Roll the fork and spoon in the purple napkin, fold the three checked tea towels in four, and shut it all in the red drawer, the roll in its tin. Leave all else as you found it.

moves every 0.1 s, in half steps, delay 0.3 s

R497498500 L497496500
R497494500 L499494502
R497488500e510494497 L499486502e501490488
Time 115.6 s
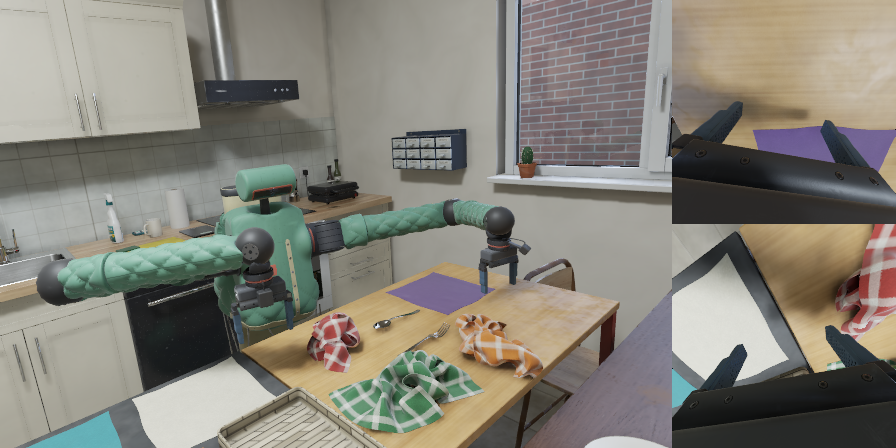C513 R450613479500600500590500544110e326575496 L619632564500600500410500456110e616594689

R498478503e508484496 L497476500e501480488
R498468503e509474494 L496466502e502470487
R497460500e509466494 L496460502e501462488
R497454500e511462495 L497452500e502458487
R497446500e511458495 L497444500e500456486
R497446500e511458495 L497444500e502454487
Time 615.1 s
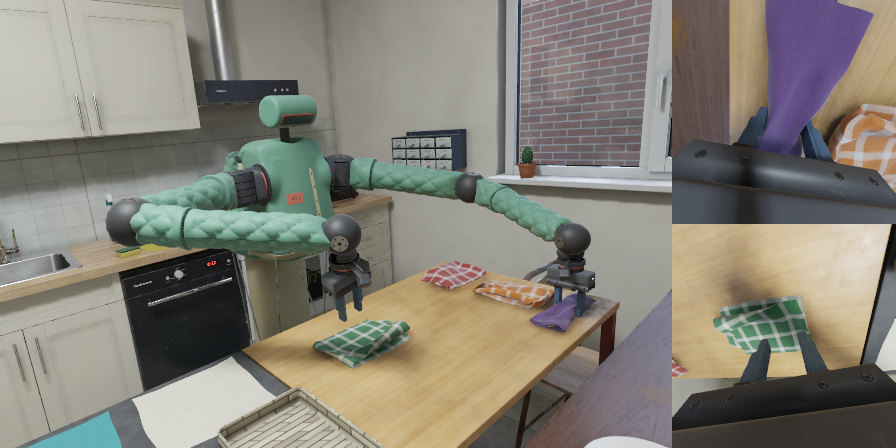C513 R502607484503597524424517438039e375540496 L655639528500600500437500578046e621562650

hold
L500496503500500500497
L500496503
L500496503500500500495
L500498503
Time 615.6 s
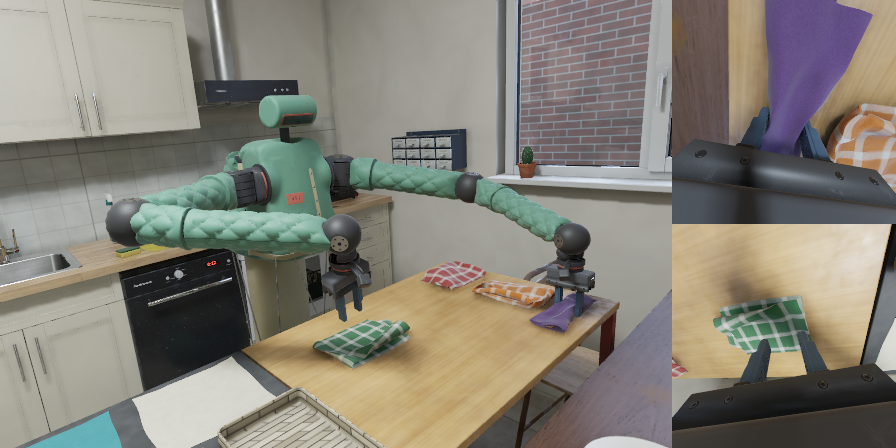C513 R502607484503597524424517438039e375540496 L655639528500600500437500578038e621562650

L500498503499500498497
hold
hold
hold
L500496503498500501495
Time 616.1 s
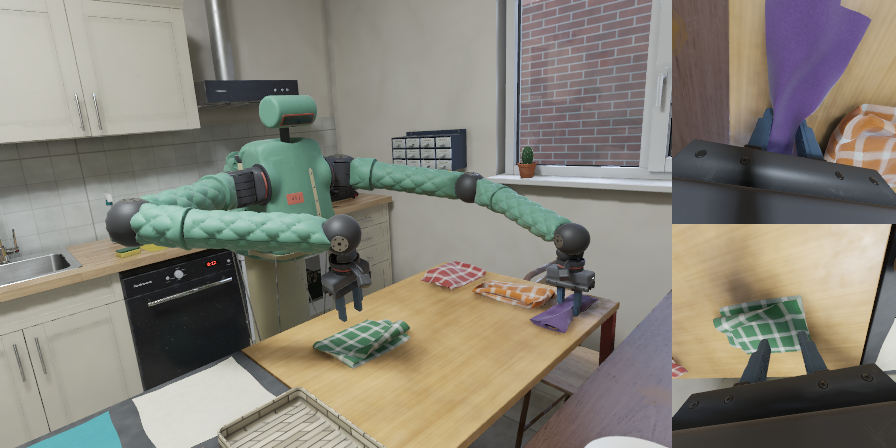C513 R502607484503597524424517438039e375540496 L655639528501600500437500578030e621562650

hold
L500498503500500500497
hold
hold
L500496503500500500495
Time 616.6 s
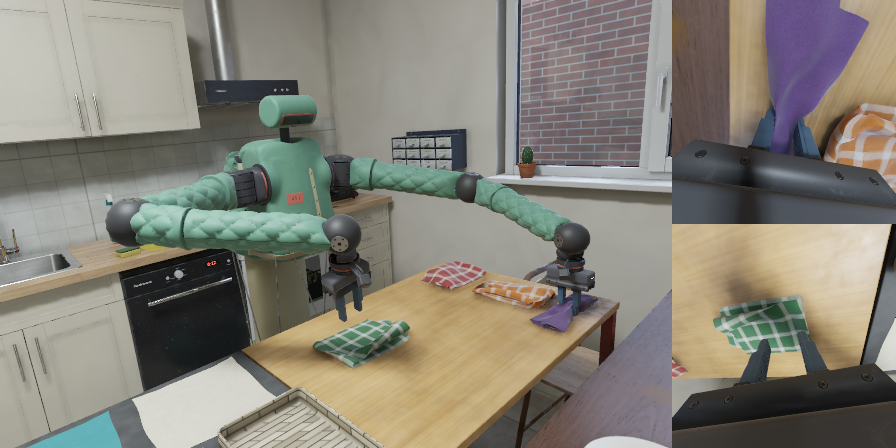C513 R502607484503597524424517438039e375540496 L655639528500600500437501578025e621562650

hold
L500498503500500500495
hold
L500498503500500500497
hold
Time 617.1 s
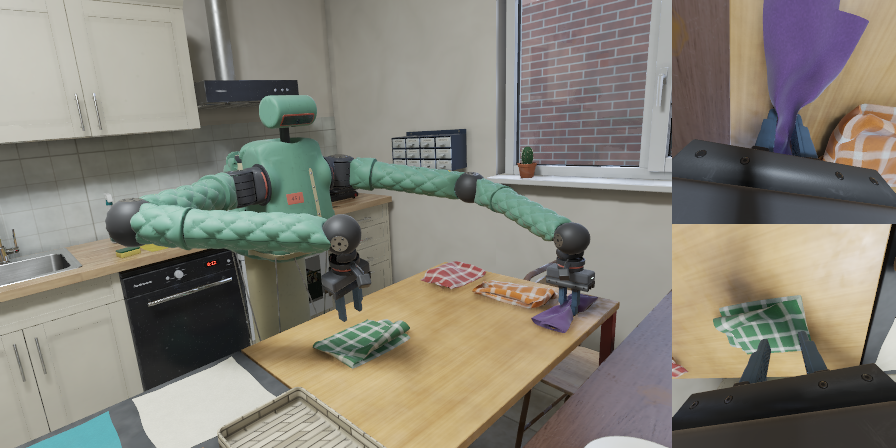C513 R502607484503597524424517438039e375540496 L655639528500600500437500578015e621562650

L501498504500500500495
hold
L500498503498500501505
hold
hold
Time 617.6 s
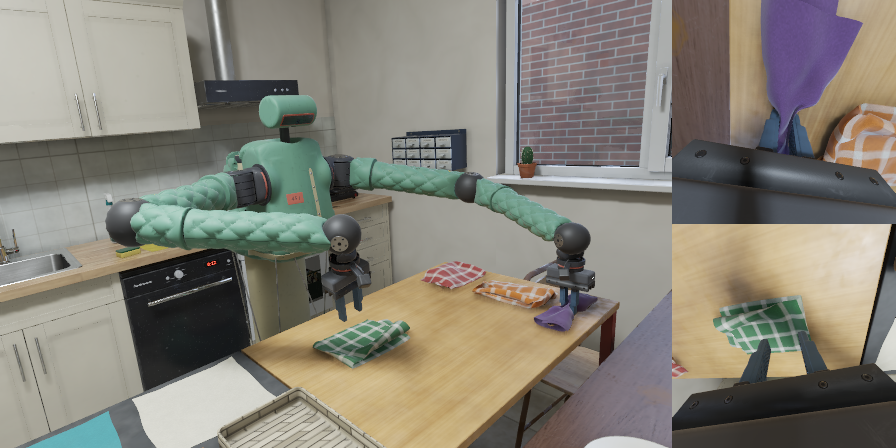C513 R502607484503597524424517438039e375540496 L655639528500600500437500578014e621562650

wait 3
R500492503 L500496503
R500482503e519494497 L500484503e488490474
R500466503e519480497 L498466504e488476474
R498450504e519466497 L498448504e486466475
R500442506e520460496 L498442504500500500505e488462474
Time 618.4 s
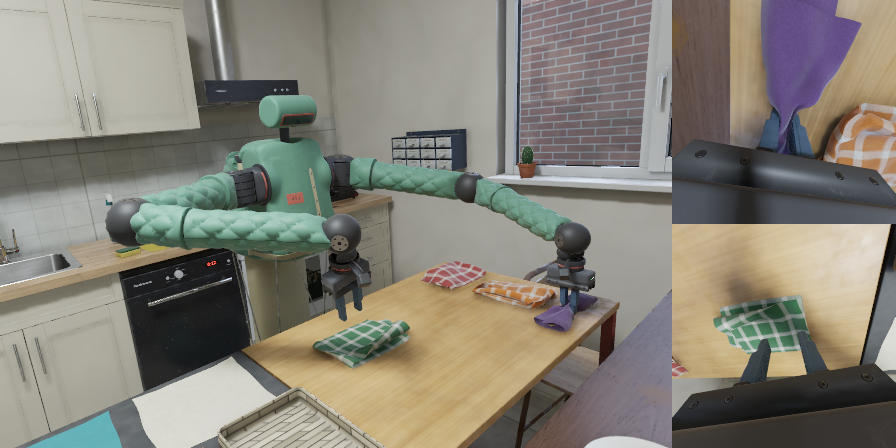C513 R502606484503597524424517438039e375540496 L655639528500600500437500578014e621562650

R501452504e520466496 L500452503500500500505e486470472
R500464503e522472494 L500464503e485480471
R501464502e520470496 L501464502e485476473
R501460502e520468496 L501460502e486472472
R500460503e520470496 L500460503e486474475
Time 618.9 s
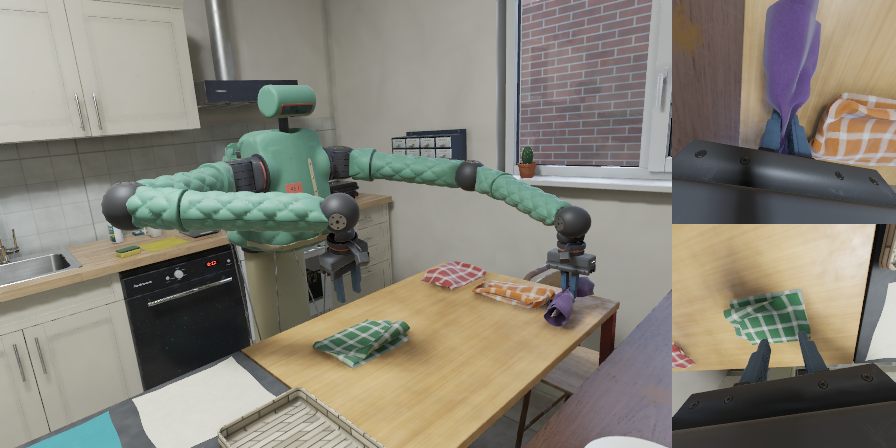C513 R501594485503597524424517438039e375530496 L655627528500600500437500578010e622551650

R498464504e520472496 L498462504e486476475
R500462506e520472496 L498460504e486476475
R500466506e522474494 L500466503e483480472
R500476503e523478496 L500476503e484484469
hold
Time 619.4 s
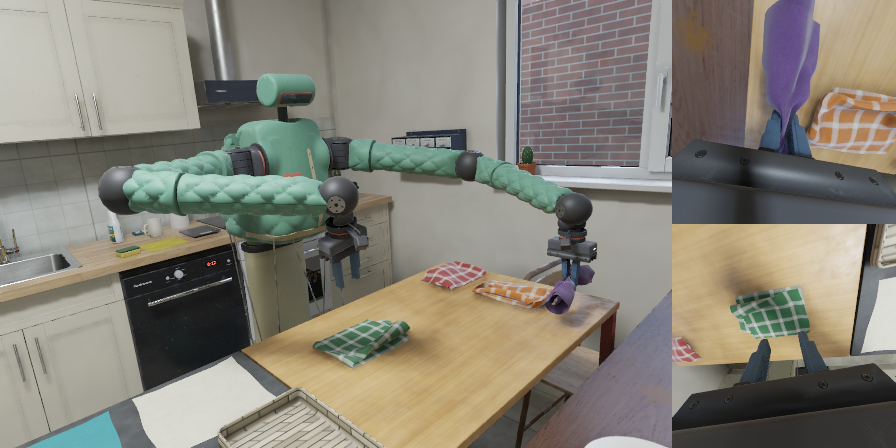C513 R501585484503597524424517438039e375521496 L655617528500600500437500578010e622541650

hold
hold
hold
hold
hold
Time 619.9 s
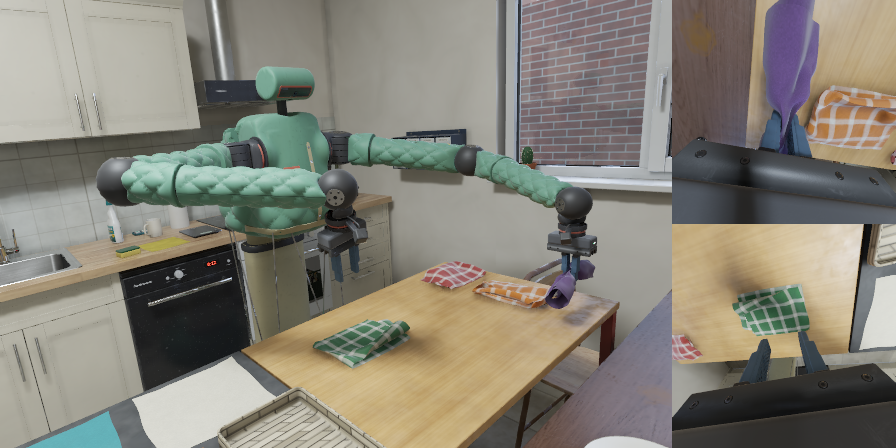C513 R501582484503597524424517438039e375515496 L655614528500600500437500578010e621537650

B497500500
B492500500
B488500500
B491500500
hold
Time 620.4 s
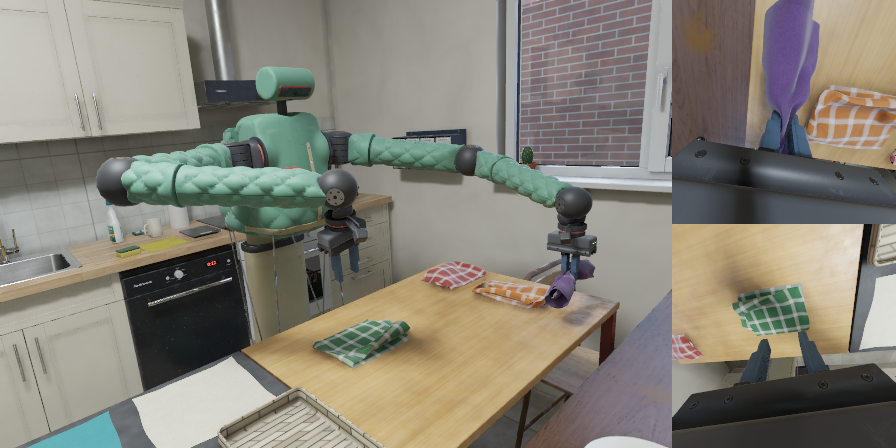C513 R501582485503597524424517438039e375515496 L655614528500600500437500578010e621536650

hold
R507504496 B498500500
hold
B497500500
B496500500
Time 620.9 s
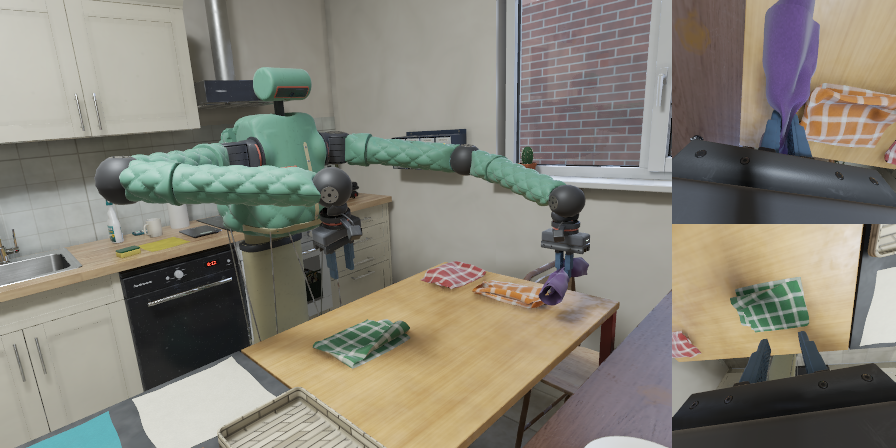C513 R499581488503597523424517438039e373515499 L652613531500600500437500578010e619537653

B495500500
B495500500
B495500500
B494500500
B494500500
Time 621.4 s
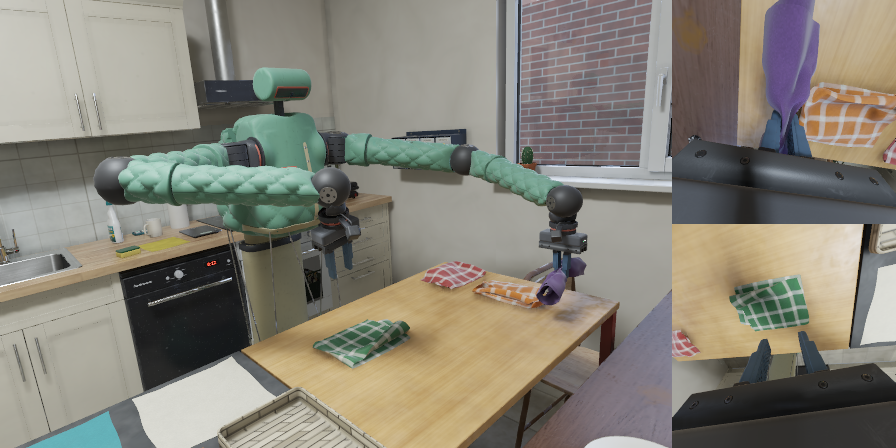C513 R498581489503597524424517438039e371515501 L651614533500600500437500578010e618536655

B493500500
B492500500
B491500500
B492500500
B491500500
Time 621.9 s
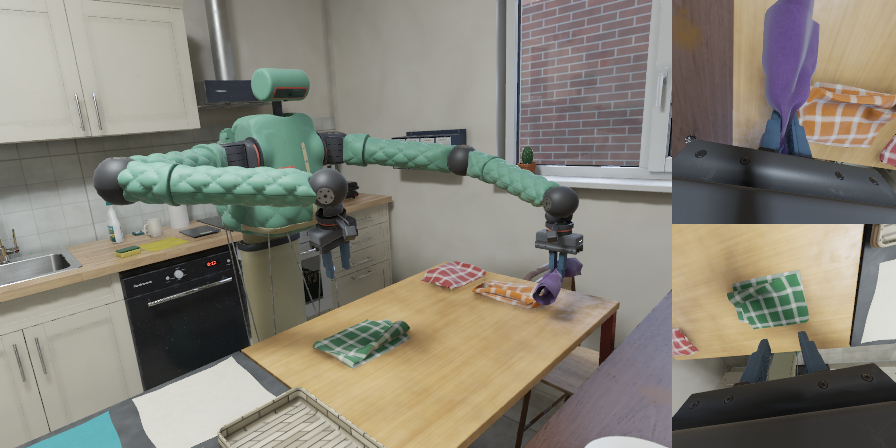C513 R496582491503597524424517438039e369515503 L649614535500600500437500578010e616536657

B490500500
B490500500
B490500500
B490500500
B489500500
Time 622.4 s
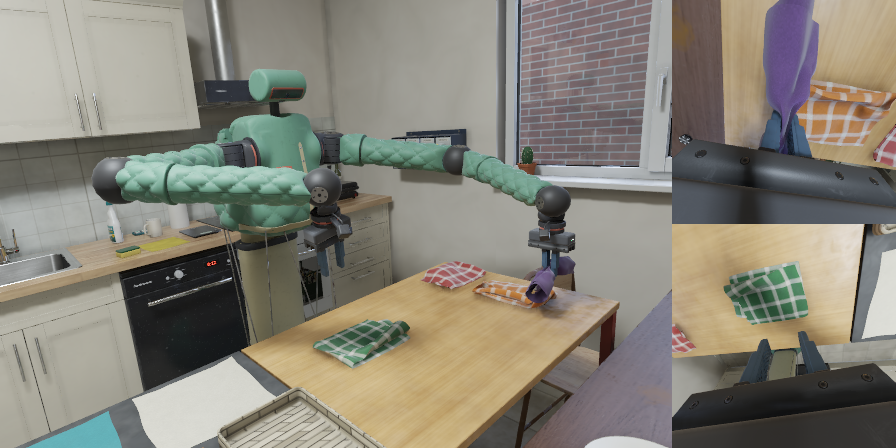C513 R493582495503597524424517438039e366515507 L646614538500600500437500578010e613536661

B489500500
B489500500
B489500500
B489500500
B489500500
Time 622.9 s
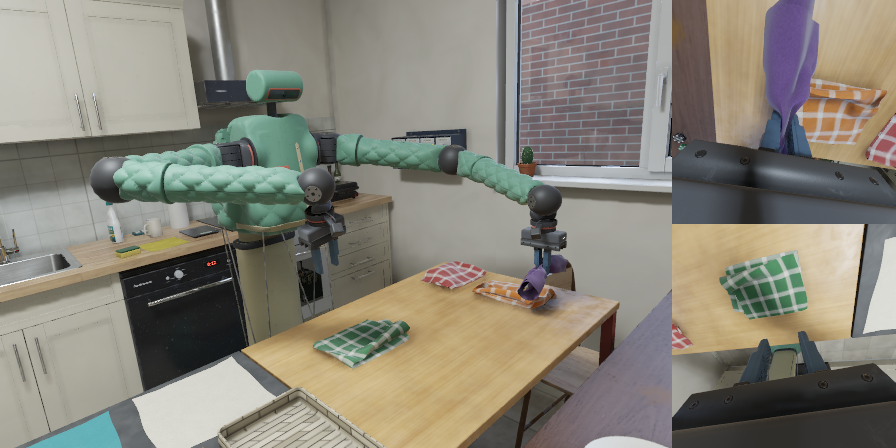C513 R489582500503597524424517438039e363515511 L642614543500600500437500578010e609536665

B489500500
B489500500
B489500501
B489500501
B490500500
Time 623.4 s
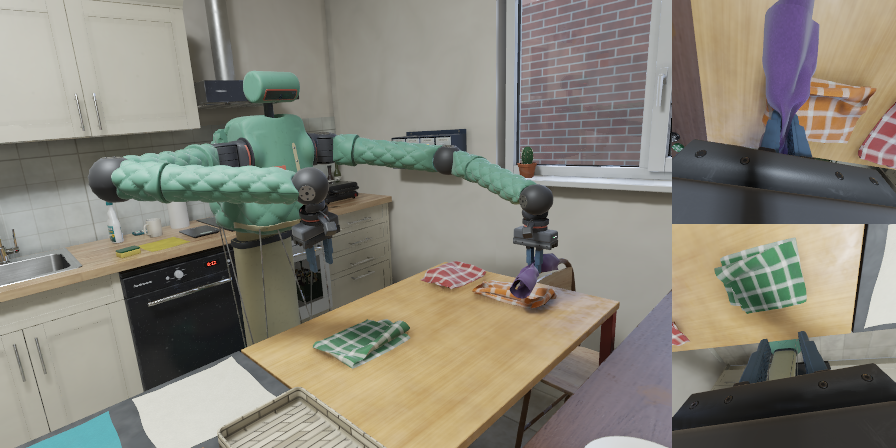C513 R485582504503597524424517438039e359515516 L639614548500600500437500578010e605536670

B490500499
B490500500
B490500500
B491500500
B491500500
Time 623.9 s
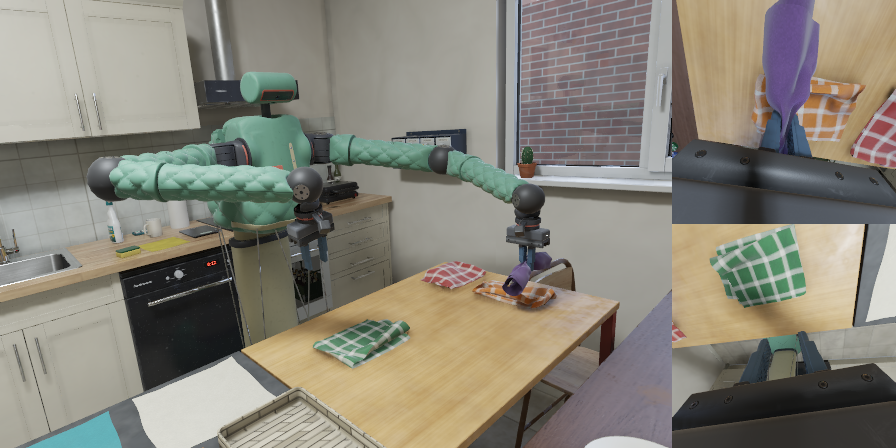C513 R482582508503597524424517438039e356515520 L636614552500600500437500578010e602536674

B491500500
B492500500
B493500500
B493500500
B494500500
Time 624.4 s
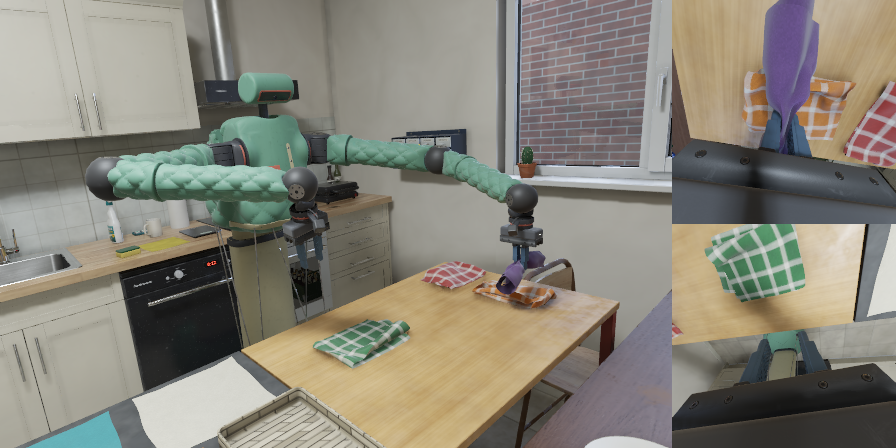C513 R479582512503597524424517438039e352515524 L632614556500600500437500578010e599536678

B495500500
B495500500
B495500500
B496500500
B497500500
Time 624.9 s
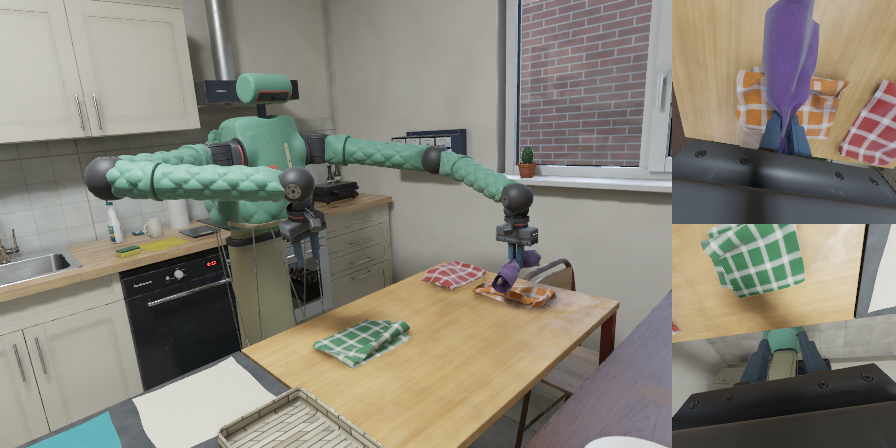C513 R477582515503597524424517438039e350515527 L630614559500600500437500578010e597536681

B497500500
hold
hold
hold
hold
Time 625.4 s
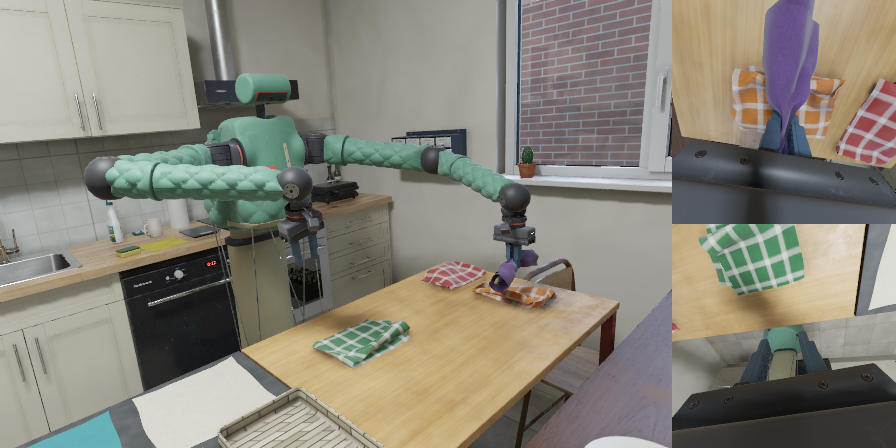C513 R475582517503597524424517438039e349515528 L629614560500600500437500578010e595536682

L498496504
hold
hold
hold
hold
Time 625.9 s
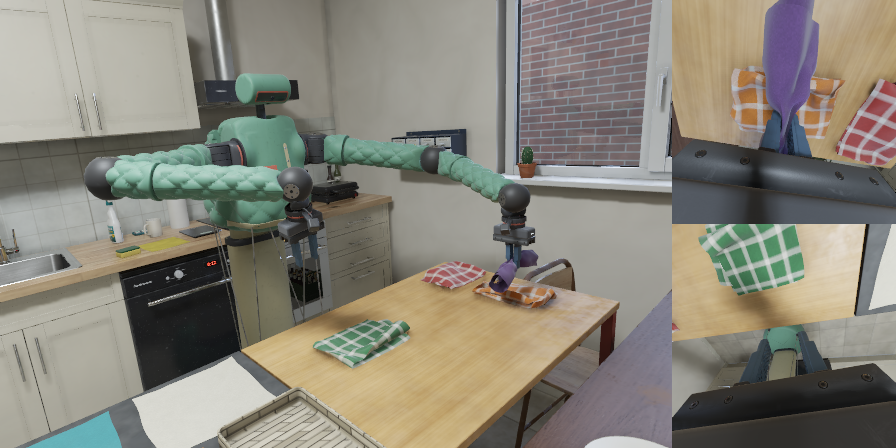C513 R475582517503597524424517438039e349515528 L629614560500600500437500578010e595536683

R498506513500506497500
R496514522502510493500
R492520531502514490500
R492526536502518487500
R490536546502524485500
R488544556504530480497
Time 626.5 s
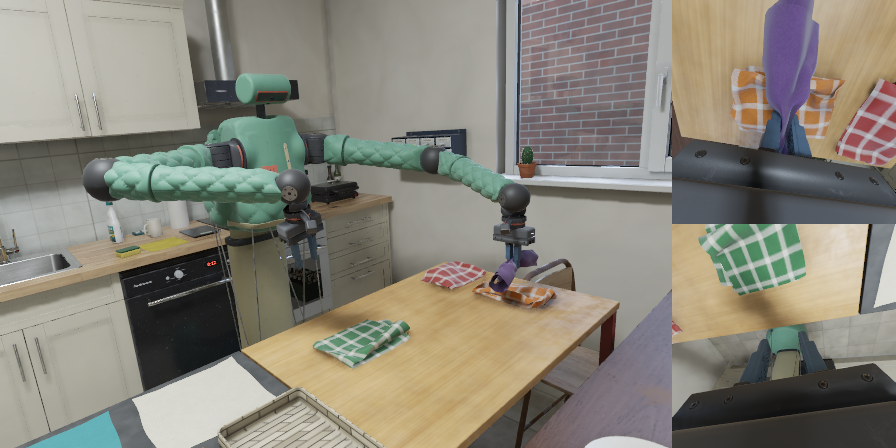C513 R475583518505597524422519440039e347517529 L629614560500600500437500578010e595536683

R488546559504530480500
R488548559503532479500
R488548559503532479500
R488548559506532479500
R488546556506530479500e466524516
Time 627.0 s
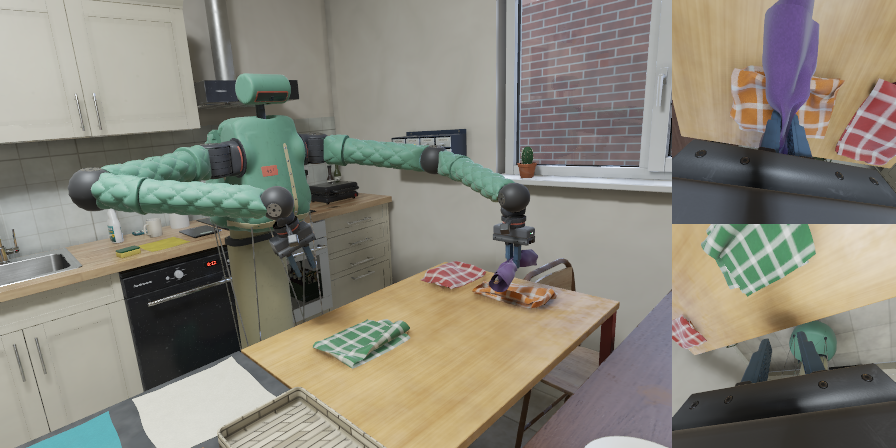C513 R473593529523594523415531458037e333523533 L629614560500600500437500578010e595536683

R486548557503530479500e466520516
R486546554503530479500
R486546557504532480500
R485546556504532480500
R485546556504530480497
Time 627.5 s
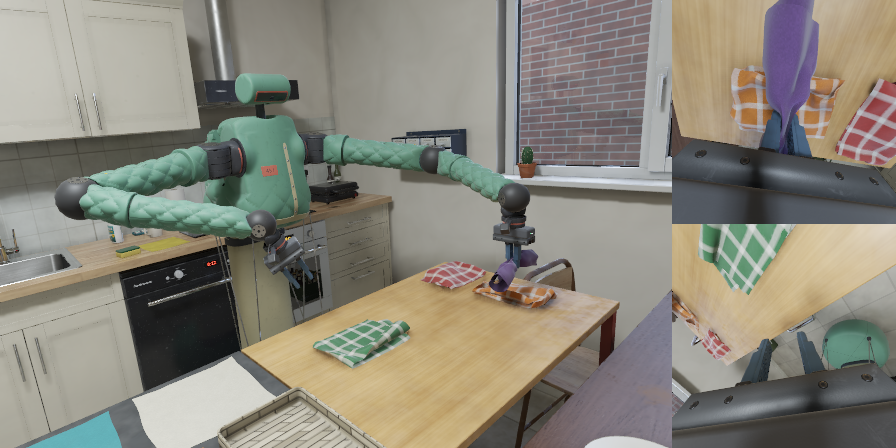C513 R469607544547587516414549484036e319529539 L629614560500600500437500578010e595536682

R485544553504530480500
R485542550504530480500e486544515
R496544541503526482500e502544506
R506548532502522485500e514556504
R513544524502518487500e515562505
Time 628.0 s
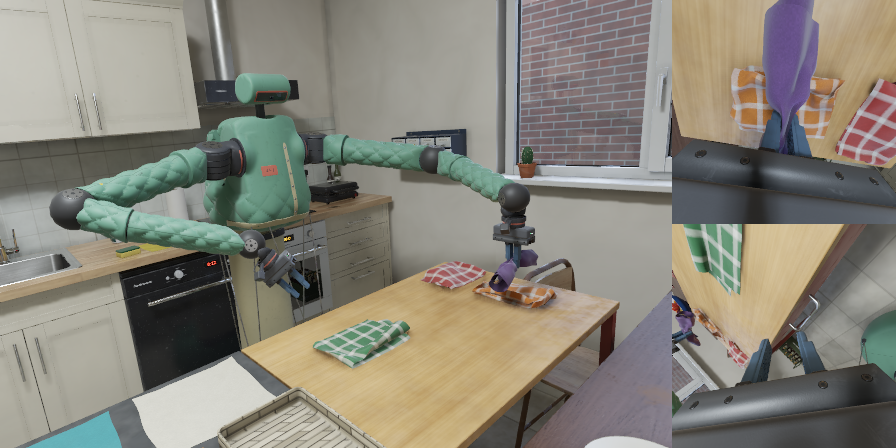C513 R465621560566575501425565512034e310538545 L629614560500600500437500578010e595537682

R509528513502514490500e512552508
R505514509500508494500e507540508
R504508507499506496500e505538509
R505508509499506496500e500548516
R506510510500504497500e499558523
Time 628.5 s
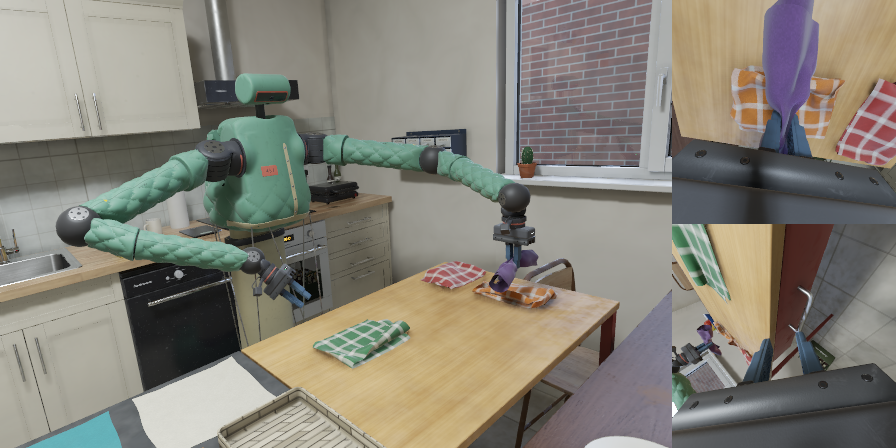C513 R466632567574567491437573527033e309551549 L629614560500600500437500578010e595537682

R502512509500504497500e492564531
R502510506499506496500e492564533
R504510507500506494500e492566536
R504510507502506496500e492566539
R502512509500506497497e494570545
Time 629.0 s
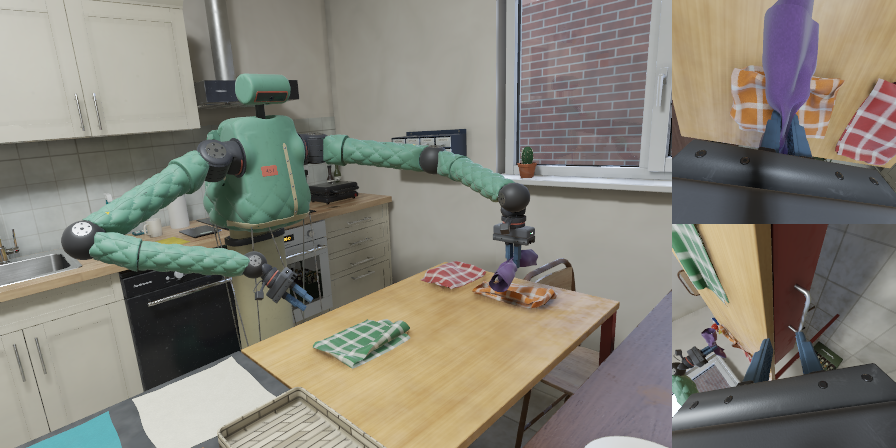C513 R467635568576564487442575530033e307564555 L629614560500600500437500578010e595537682

R504514510499506496500e495580555
R504516510500508494500e493588565
R505516509500508494500e496588568
R504516510500508494500e499586572
R504516510500508494500e503584577
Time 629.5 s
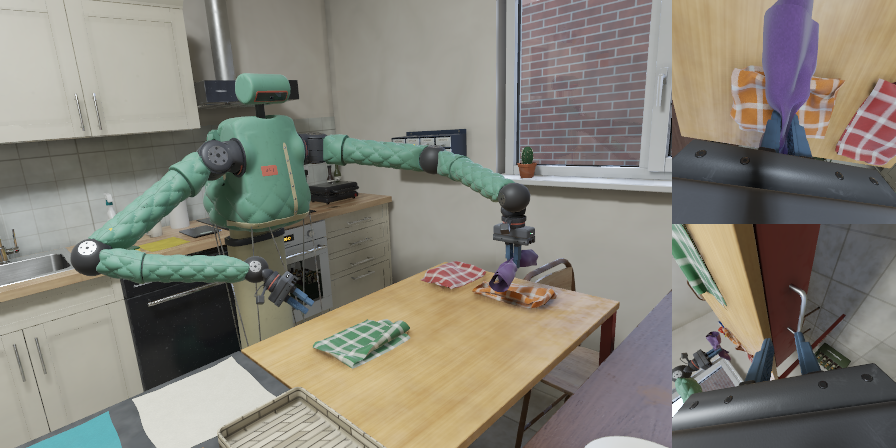C513 R468639570577561483446577534030e302581567 L629614560500600500437500578010e595537682

R505514509500508494500e506580577
R506518510500510494500e511588591
R506526513500512494500e517608626
R506530516501514492500e527616655
R506528516501514492500e533600647
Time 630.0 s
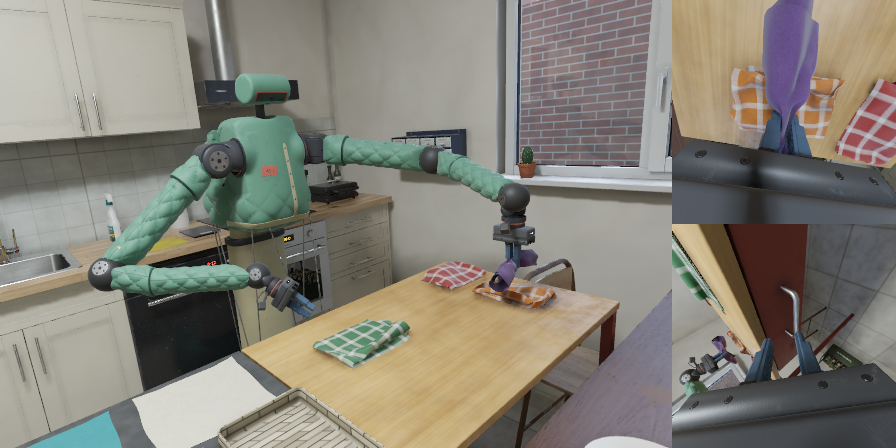C513 R469644571579558479452579538030e300602588 L629614560500600500437500578010e595537682

R505522512499512493500e535572616
R504514507e528546571
Re517520522
R500498500500502500500
R498498501
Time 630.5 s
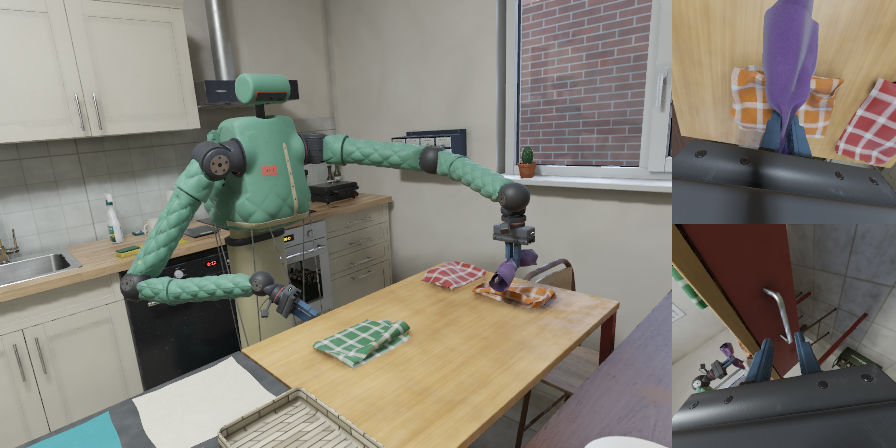C513 R471652575580552470463582544030e305626623 L629614561500600500437500578010e595537682

hold
hold
hold
hold
hold
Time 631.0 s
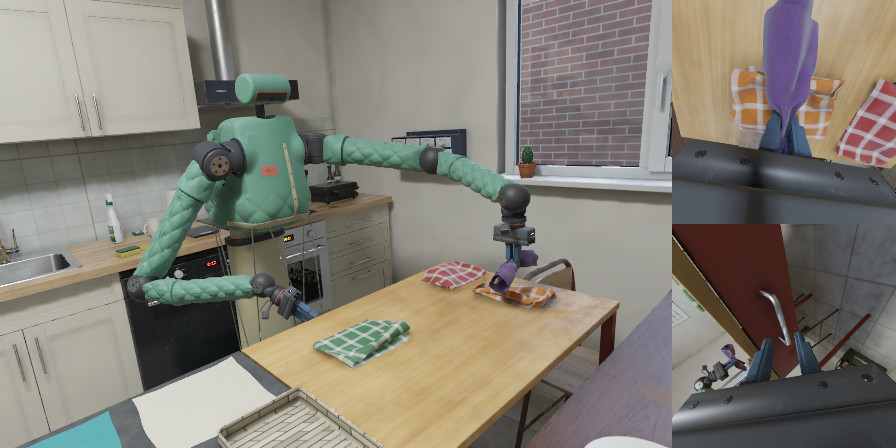C513 R471653575580552469464582544030e306629628 L629614560500600500437500578010e595537681

R504500499
R509504498e521514500
R511506498e528520510
R514506498500500500497e532524515
R519508494e541530520
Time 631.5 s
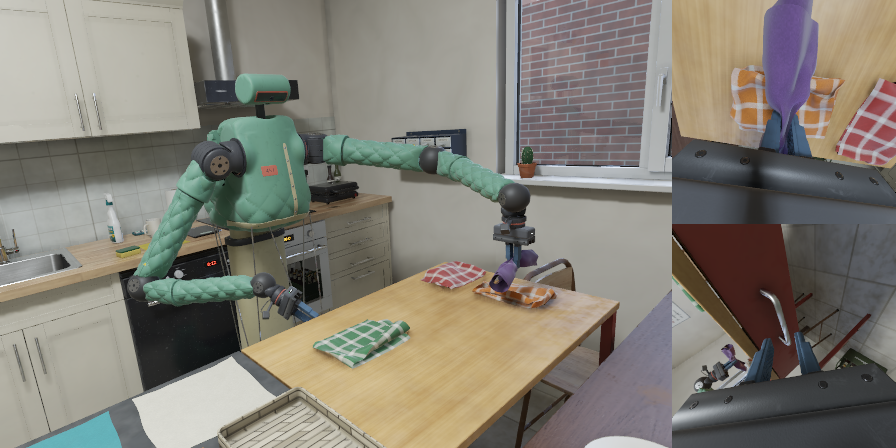C513 R471653575580552469464582544030e306629628 L629614560500600500437500578010e595537681

R523514493e549536529
R526516493e555536532
R526514493e555534532
R525514492500500500500e547526514
R523514493e539518495
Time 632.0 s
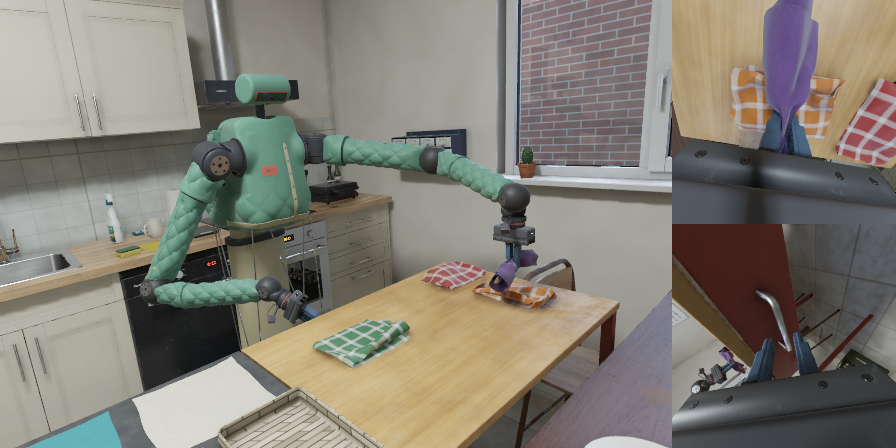C513 R477656573580552469464582544027e314635634 L629614561500600500437500578010e595537681

R522512494e532512488
R517508495e528510489
R512506495e522508489
R507504496e518506490
R503500500e513504491
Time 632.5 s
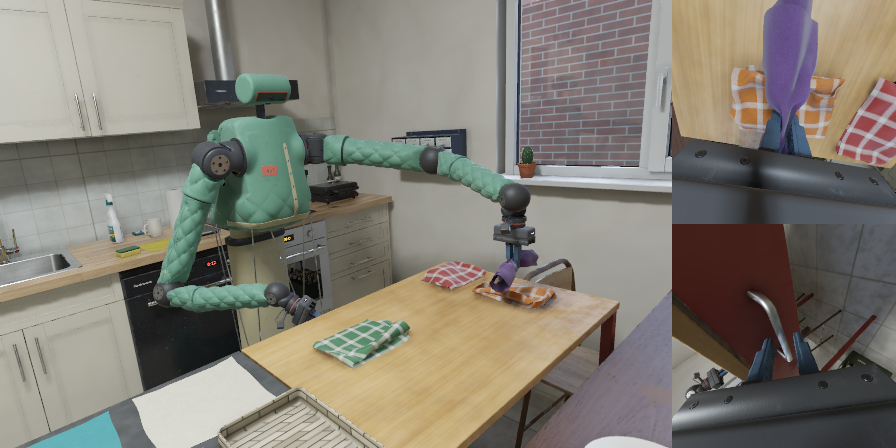C513 R484660571580552469464582544027e324641639 L629614560500600500437500578010e595537681

Re509502492
hold
hold
hold
hold
R499498498
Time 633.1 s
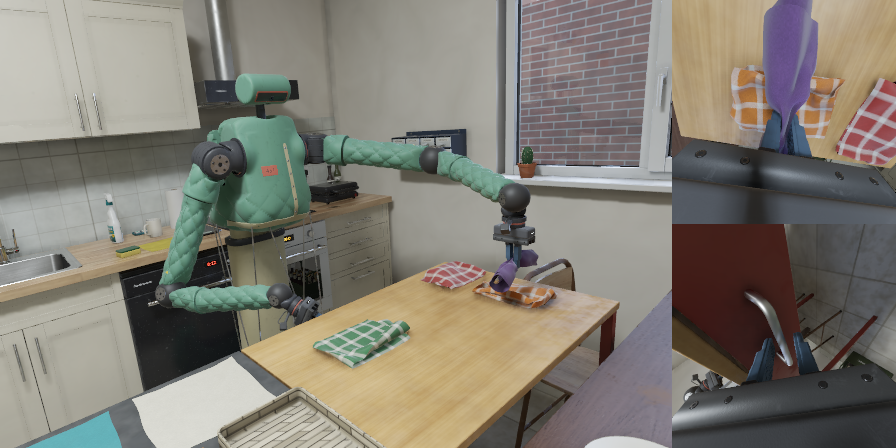C513 R485662570580552469464582544027e326642638 L629614561500600500437500578010e595537682

hold
R497498500
hold
hold
R498496501502500499472
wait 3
R498500501500500500500
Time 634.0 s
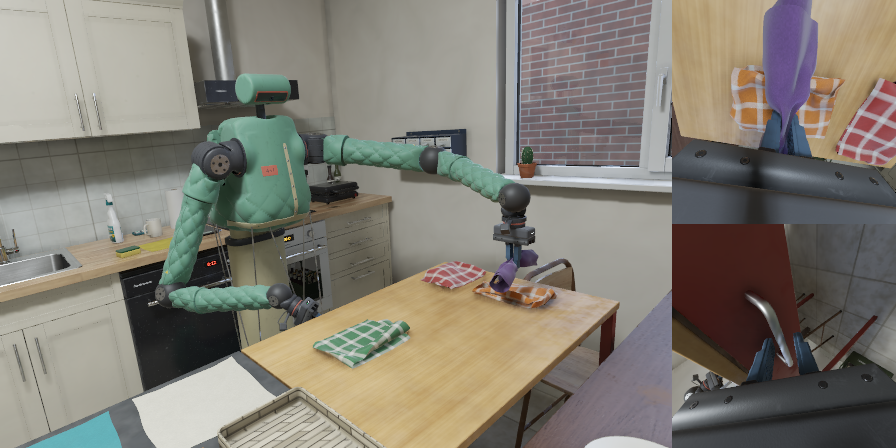C513 R485662570580552469464582545024e326642638 L629614561500600500437500578010e595537682

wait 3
R497500503
R495500504
R495500507
R492500509
R491500511
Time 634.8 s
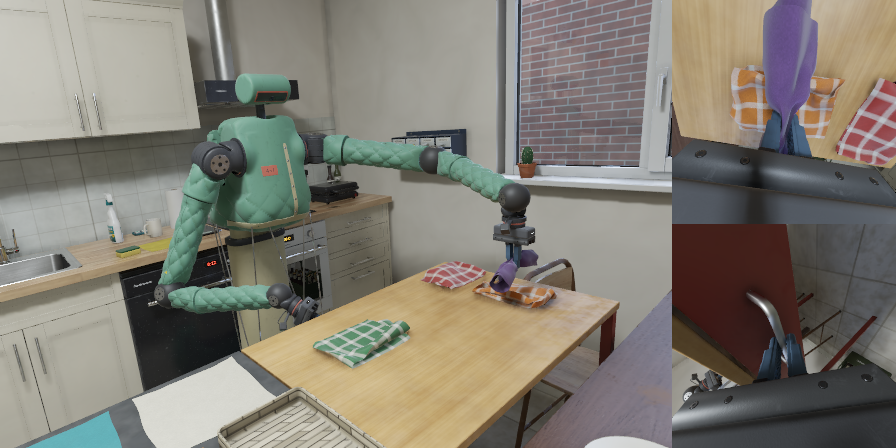C513 R485661570580552470463582544010e326641637 L629614561500600500437500578010e595537681

R491500511503502497500
R491500511
R491500511
R491502511
R486502518
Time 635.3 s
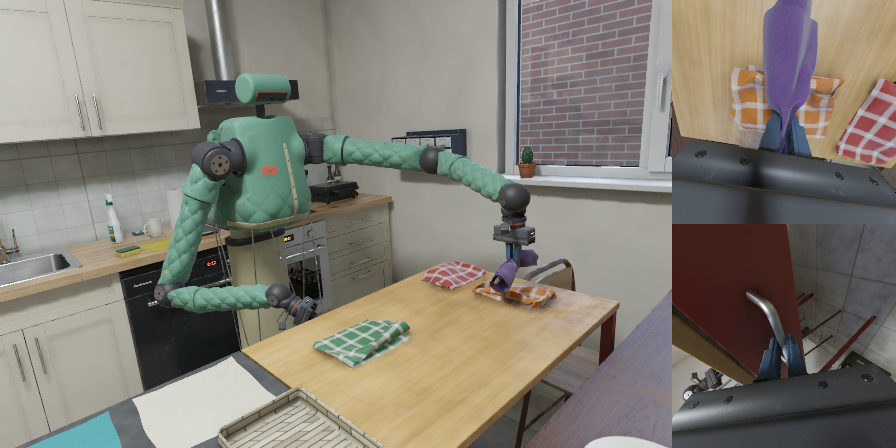C513 R484661571580552469463582544010e325641639 L629614561500600500437500578010e595537682

R478502527
R472502535
R471502536
R472502538
R472502538503502500500
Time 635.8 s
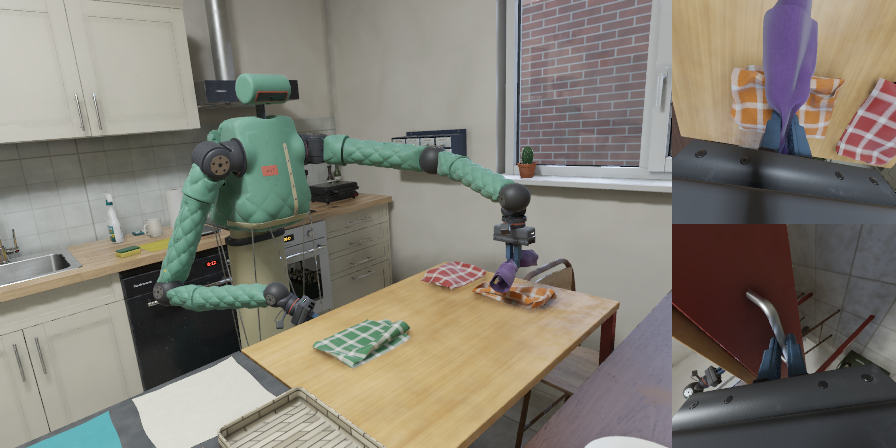C513 R482661574580552469463582543010e322641642 L629614560500600500437500578010e595537682

R472502538
R474500537
R474500537
R474500537
R473500539
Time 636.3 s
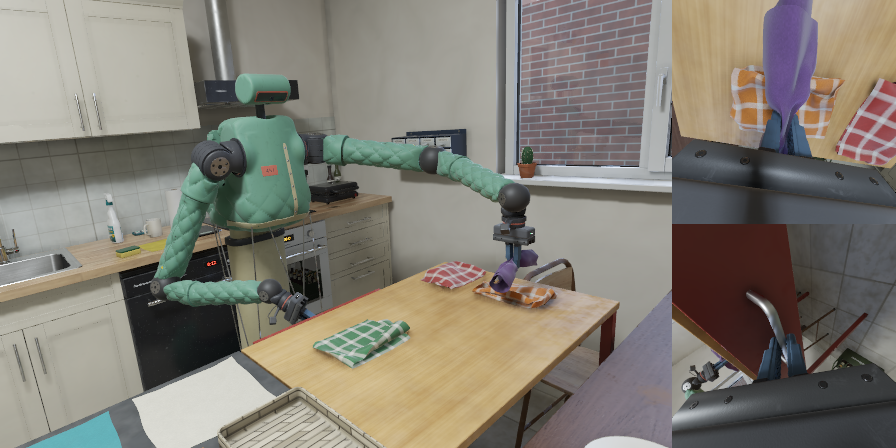C513 R475661582580552469463582544010e316639652 L629614560500600500437500578010e595537681

R473500539502500499500
R473500539
R473500539
R473500539
R473500539504498499500
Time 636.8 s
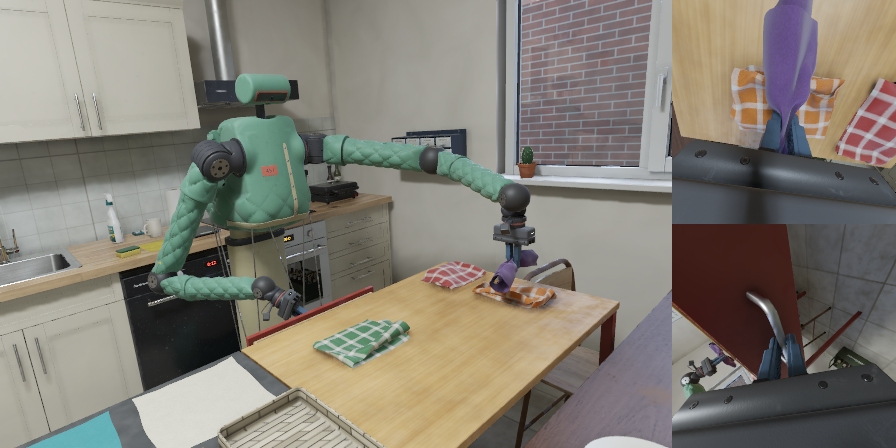C513 R468661590579552469463582544010e309635662 L629614560500600500437500578010e595537681

R473500539
R473500539
R476500537
R480500531
R484500527
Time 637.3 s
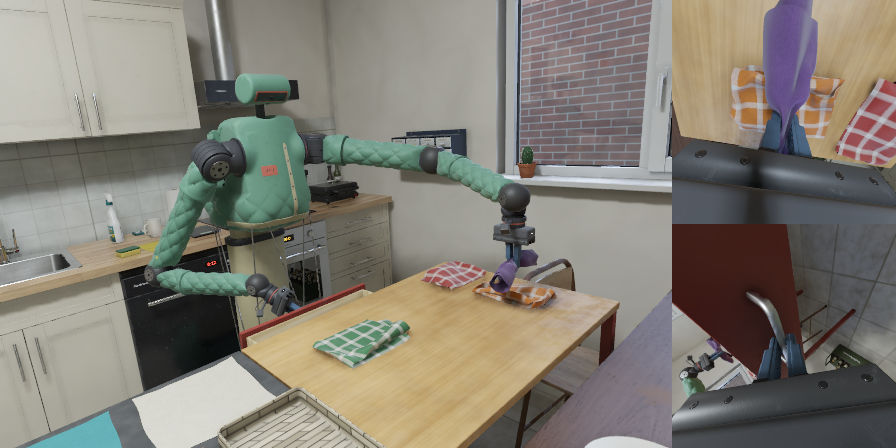C513 R460661599579552469463582544010e302630671 L629614560500600500437500578010e595537681

R490500522503498500500
R493500517
hold
hold
hold
